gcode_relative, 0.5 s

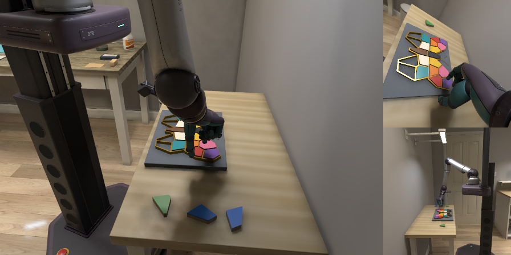R 448 -42 70, 0 0 -100, 16 99 0, 33, tips 15 14 125, 15 80 126, 6 43 74, -10 40 64, -21 38 58. Base. Camera 614 -515 444, -31 78 -54, 93 38 2

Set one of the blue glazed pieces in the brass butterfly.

G91 G1 X48.1 Y-104.8 Z-17.0 A-0.3 B0.1 C-1.0 S32.7
M100 (ring) 0.0 0.1 1.1
M100 (little) -0.5 0.1 1.2
